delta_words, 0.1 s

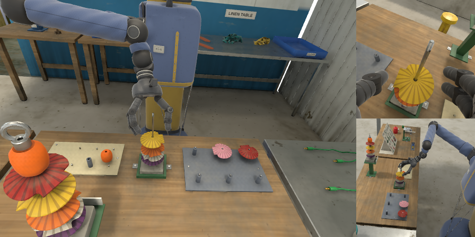R -51 457 550, 22 67 -71, -91 -12 -40, 94, tips 0 -59 177, 15 57 178, -15 58 178. Base. Camera 655, 5 60 80, 100 -9 0

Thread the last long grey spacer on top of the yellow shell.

R left 2 up 4 away 5 close 5t500505500i500496500m500496500 B500500500
